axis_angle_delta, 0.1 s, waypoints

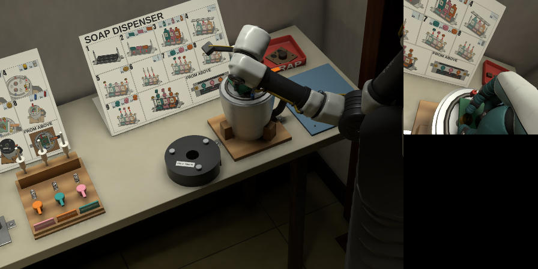R 470 -341 1005, 10 4 -99, 27 -96 -1, 7, tips 15 31 123, 16 63 125, 7 44 67, -10 40 59, -22 40 54. Base. Camera 202 1001 2150, 19 -69 -70, -98 -20 -7

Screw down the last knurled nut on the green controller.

position: 0.0 -0.1 0.1; rotation: -0.01 -0.01 1.00 30.4; gripper: 0.7; thumb: 0.0 0.1 0.0; index: 0.0 -0.1 0.0; middle: 0.0 0.0 0.0; ring: 0.0 0.1 0.0; little: 0.0 0.0 0.0
base: 0.0 0.0 -0.1
